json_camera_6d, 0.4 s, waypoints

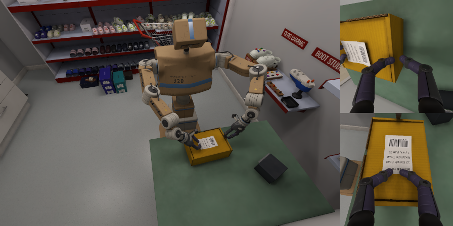R 178 190 955, 68 35 65, 23 73 -64, 14, tips 0 -16 145, 0 15 145. L 373 157 986, -33 68 66, 92 6 39, 9, tips 0 15 146, 0 -11 141. Base. Camera 961, -2 -65 -76
{"right": {"position": [0.178, 0.190, 0.955], "rotation": [0.698, -0.585, -0.413, 0.234, 0.731, -0.641], "gripper": 0.014, "thumb": [0.000, -0.016, 0.145], "index": [0.000, 0.015, 0.145]}, "left": {"position": [0.373, 0.157, 0.986], "rotation": [-0.227, -0.733, 0.641, 0.918, 0.059, 0.393], "gripper": 0.009, "thumb": [0.000, 0.015, 0.146], "index": [0.000, -0.011, 0.141]}, "base": [0.000, 0.000, 0.000]}

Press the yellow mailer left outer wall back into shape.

{"right": {"position": [0.225, 0.183, 0.965], "rotation": [0.704, -0.580, -0.409, 0.233, 0.733, -0.639], "gripper": 0.018, "thumb": [0.000, -0.018, 0.146], "index": [0.000, 0.017, 0.146]}, "left": {"position": [0.373, 0.167, 1.000], "rotation": [-0.229, -0.740, 0.633, 0.923, 0.041, 0.382], "gripper": 0.018, "thumb": [0.000, 0.015, 0.146], "index": [0.000, -0.019, 0.152]}, "base": [0.000, 0.000, 0.001]}
